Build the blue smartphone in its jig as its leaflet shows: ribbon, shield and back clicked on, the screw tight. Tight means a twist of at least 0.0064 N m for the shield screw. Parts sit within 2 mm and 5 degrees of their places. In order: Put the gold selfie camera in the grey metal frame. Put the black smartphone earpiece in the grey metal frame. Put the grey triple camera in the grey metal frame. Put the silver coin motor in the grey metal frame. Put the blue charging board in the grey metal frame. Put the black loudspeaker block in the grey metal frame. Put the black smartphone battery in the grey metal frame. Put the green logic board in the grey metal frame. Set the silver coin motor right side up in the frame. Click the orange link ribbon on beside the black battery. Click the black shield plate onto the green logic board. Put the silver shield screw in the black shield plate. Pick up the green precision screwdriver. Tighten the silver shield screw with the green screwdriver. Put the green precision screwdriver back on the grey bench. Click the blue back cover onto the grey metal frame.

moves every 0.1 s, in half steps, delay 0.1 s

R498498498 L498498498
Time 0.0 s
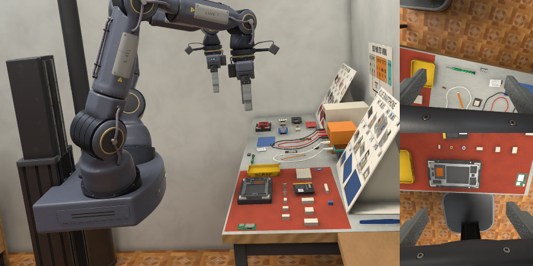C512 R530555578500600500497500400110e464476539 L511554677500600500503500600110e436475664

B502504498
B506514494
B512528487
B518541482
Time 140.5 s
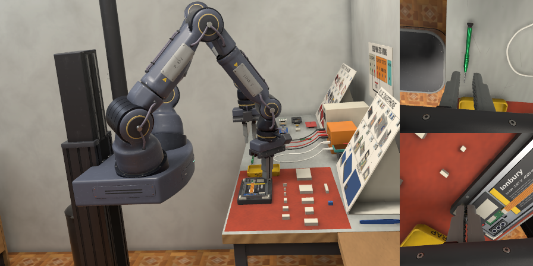C512 R543618604493599510419500442003e504495586 L538604669501600500599500484017e500486703

R494504502502496500500
hold
R496504500
hold
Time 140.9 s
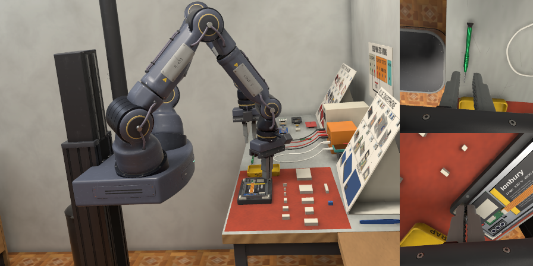C512 R543618604493599510420500440003e504495586 L538604669501600500599500484017e500486703

R498504498
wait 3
R498504496500498500500
hold
hold
R498504498
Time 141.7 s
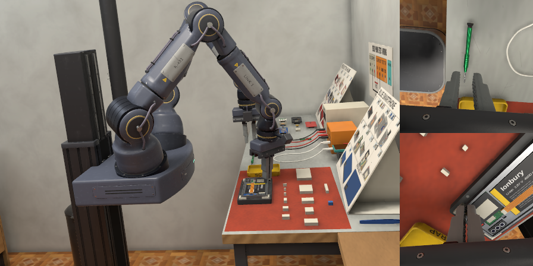C512 R543618604493599510421500439003e504495585 L538604669501600500599500484017e500486704

hold
R496504500
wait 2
R496504500498500498500
R498504500494500496500
R498504498494500496500
R498504498494500494500
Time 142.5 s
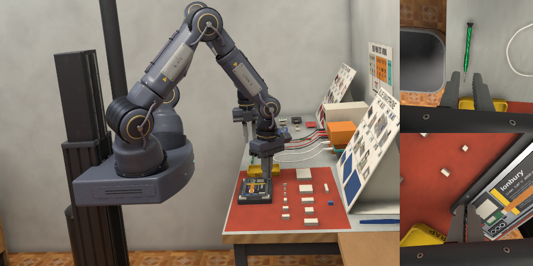C512 R543618604494600507421500439003e504495587 L538604669501600500599500484017e500486703

R496504498494500494500
R496504498492500494500
R498504500492500494500
R498504500494500496500
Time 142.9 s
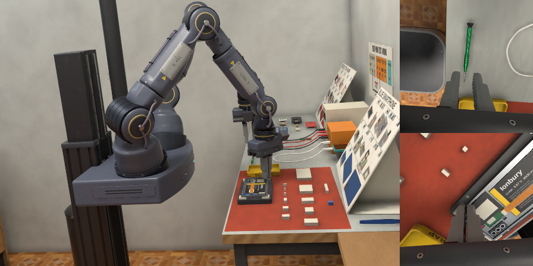C512 R543618604499600502421500439002e502494591 L538604669501600500599500484017e500486703

hold
hold
hold
R498504498500500498511
hold
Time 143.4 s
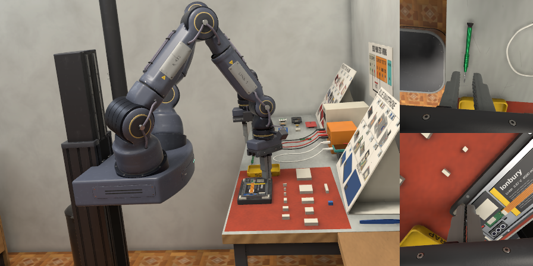C512 R543618604500600500421500439002e501494594 L538604669501600500599500484017e500486703

hold
hold
hold
R496504498
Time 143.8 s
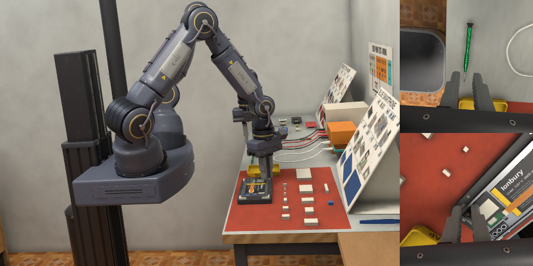C512 R543618604501600500421501439013e500494594 L538604669501600500599500484017e500486704

R496502498
R496498498
R496492498
R498484498
R498484500
hold
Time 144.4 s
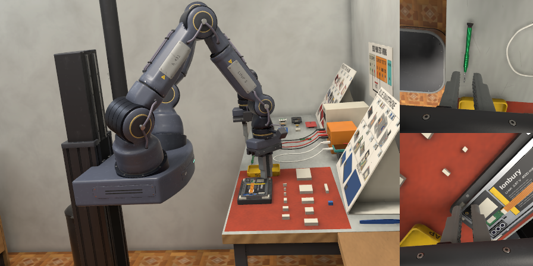C512 R543616604501600500421500439013e499493594 L538604669501600500599500484017e500486703

hold
hold
L496526492
L496552484
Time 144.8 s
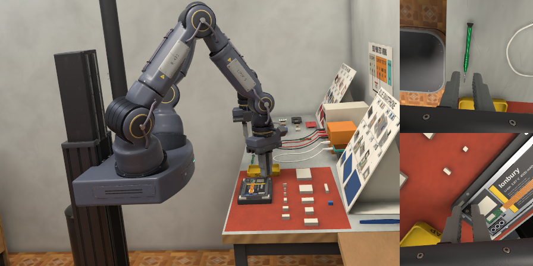C512 R543616604501600500421500439013e499492594 L538604669501600500599500484017e500486703

L496562480
L496552484
L494532490500500500500
hold
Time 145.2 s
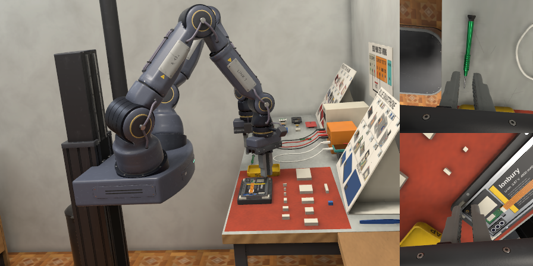C512 R543616604501600500421500439013e499492594 L537616666500600500599500484017e512492700

hold
hold
L500510496
L500520494500502500500
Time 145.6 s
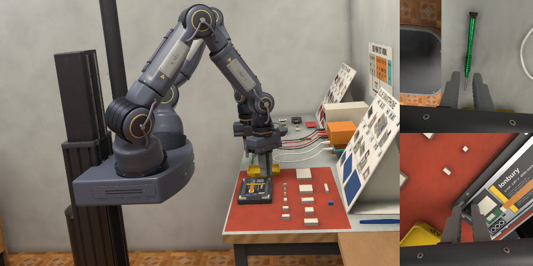C512 R543616604501600500421500439013e499492594 L537617666500600500599500484017e512493700

L498526496
L498522498
L498518498
L498512498
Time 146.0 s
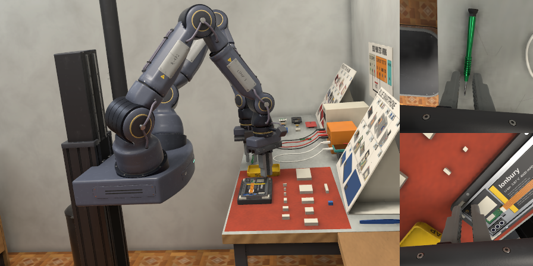C512 R543616604501600500421500439013e499492594 L537622665500600500599500483017e516495698

hold
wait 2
L498500500500500500483
hold
hold
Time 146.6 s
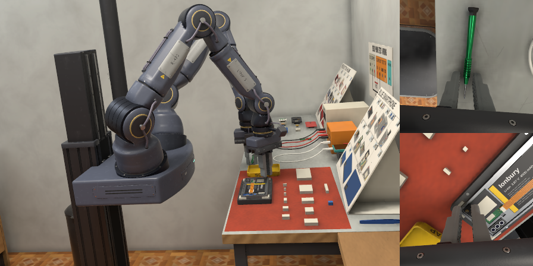C512 R543616604501600500421500439013e499492594 L537623665500600500599500483017e517496698

hold
hold
hold
L498490498
L498478498
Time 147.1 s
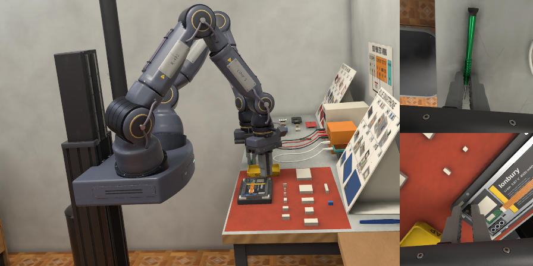C512 R543616604501600500421500439013e499492594 L537623665500600500599500483008e517496698

L498468500
L498462500
L498468498
L498484498
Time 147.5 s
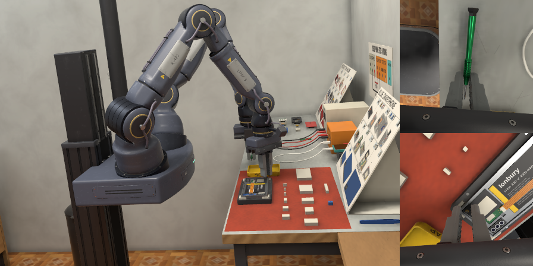C512 R543616604501600500421500439013e499492594 L537617665500600500599500483008e512492700

hold
L498498500
hold
L498484494
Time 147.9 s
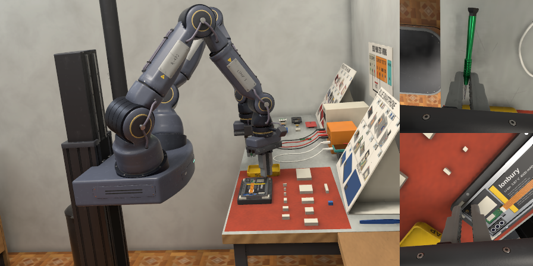C512 R543616604500600500421500439013e499492594 L537616665500600500599500483008e511492700

L500460486
L504434474504488498500
L506418462512468498500
L506422456520448500500
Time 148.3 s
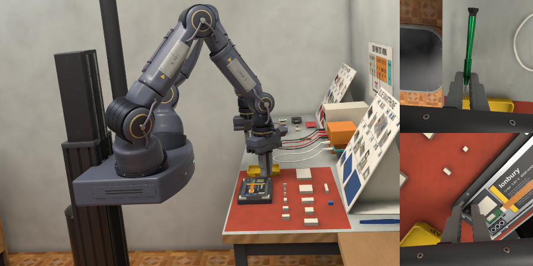C512 R543616604501600500421500439013e499492594 L538607662501600502599500489008e505486698

L504442458524432504500
L502466464526424508500
L500478466526422510500e542516450
L498482466526422512500
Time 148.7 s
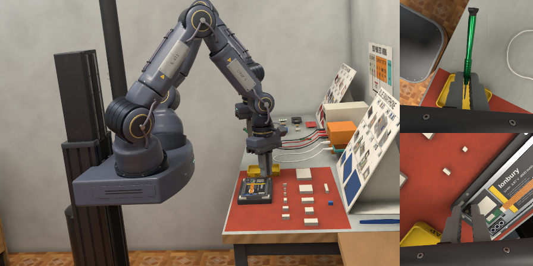C512 R543616604501600500421500439013e499492594 L539596653492598518593501536008e509486687

L496484466524420516500
L494486466522420520500
L494486464518422522500
L494488460514422524500
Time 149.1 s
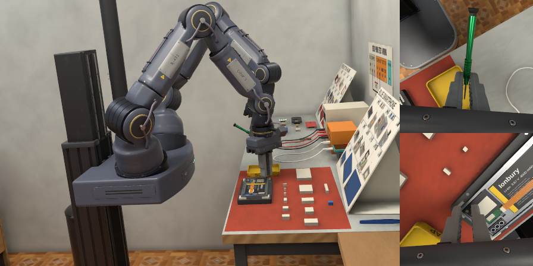C512 R543616604501600500421500439013e499492594 L538593647471593523563500577008e515489680

L494488458510422526500
R498486498500500500511 L496488456506420528500
R498464498 L498488456502420530500
R496436500 L498488454498420530500
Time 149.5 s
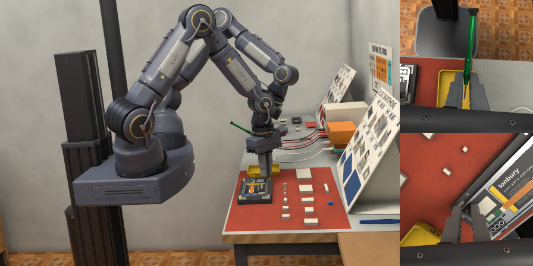C512 R543615604500600500421500439013e498492593 L538591639446584507513500599008e522495676

R494414502500496498500 L500488452494420528500
R488400506502484490500 L504486450490420526500
R478402514506464478500 L508486452486420524500
R468416520510452468500 L510488452482420522500
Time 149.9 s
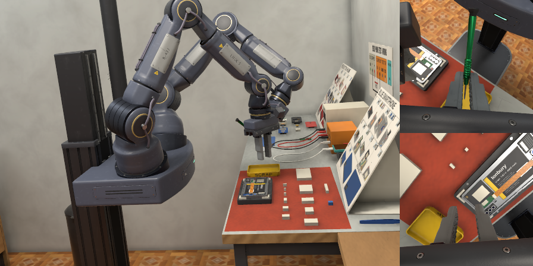C512 R542599604503600501424503435024e488483589 L538588629436570469456499590008e524498681

R462434526514444464500 L512486452478418518500
R462448528520442466500 L514486452476420516500e478496560
R464456528524444468500 L516486456476424512500e476498560
R476458522524452474500 L520490462480432510500
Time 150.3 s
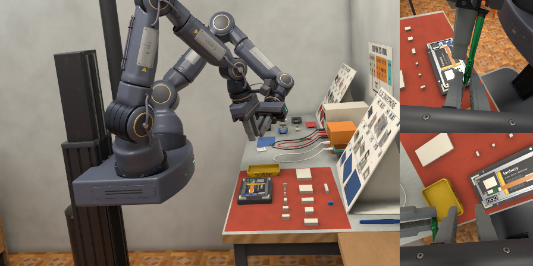C512 R535584609524596516456525414024e471474574 L540585619455554429415501553007e521498692

R498462514518464480500 L516494472486446506500
R526476502512478488500 L508496484490464502500
R538498500
R538510502502498500500 L498498498498496500500
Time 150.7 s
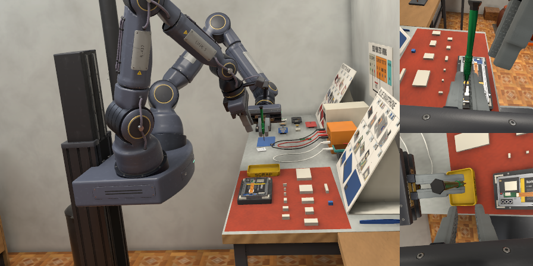C512 R535577612531588536485541410024e467473559 L544584613485543411401500517007e518498700

R534512502
R526510500
R516506500
R510504500500500500476 L498498500
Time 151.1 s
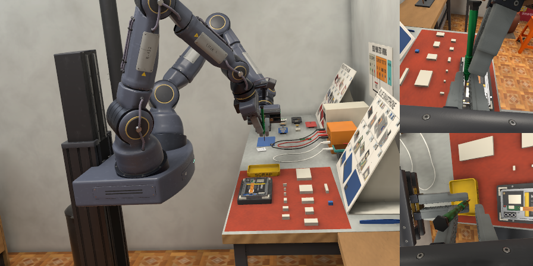C512 R542580613530588537486542410024e474476560 L544584613486542410401500515007e517498700

hold
hold
R498498498
hold
